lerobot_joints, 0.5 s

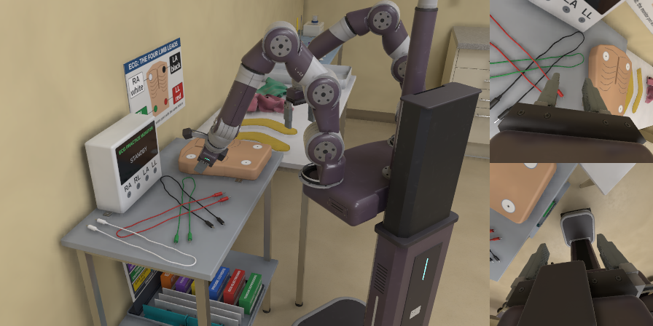R joints -38 14 7 107 0 52 38, 348 34 198, 0 0 -100, 0 -100 0, 94. L joints 54 6 24 126 -83 -30 -100, 360 418 144, 64 5 -77, 56 -72 42, 44. Torso joints 697. Base. Camera -763 977 805, 74 -48 -47, -54 -84 -1
{"right_j1.pos": -37.6, "right_j2.pos": 14.2, "right_j3.pos": 6.6, "right_j4.pos": 106.9, "right_j5.pos": 0.0, "right_j6.pos": 52.4, "right_j7.pos": 37.6, "right_grip.pos": 100, "left_j1.pos": 54.2, "left_j2.pos": 5.7, "left_j3.pos": 24.3, "left_j4.pos": 125.7, "left_j5.pos": -82.8, "left_j6.pos": -29.7, "left_j7.pos": -99.6, "left_grip.pos": 47, "t1.pos": 696.8, "forward.pos": 0.0, "left.pos": 0.0, "turn_left.pos": 0.0}

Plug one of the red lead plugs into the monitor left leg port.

{"right_j1.pos": -37.6, "right_j2.pos": 14.2, "right_j3.pos": 6.6, "right_j4.pos": 106.9, "right_j5.pos": 0.0, "right_j6.pos": 52.4, "right_j7.pos": 37.6, "right_grip.pos": 100, "left_j1.pos": 62.9, "left_j2.pos": 22.1, "left_j3.pos": 23.6, "left_j4.pos": 108.0, "left_j5.pos": -112.6, "left_j6.pos": -52.3, "left_j7.pos": -121.3, "left_grip.pos": 47, "t1.pos": 696.8, "forward.pos": 0.2, "left.pos": -0.1, "turn_left.pos": 0.0}
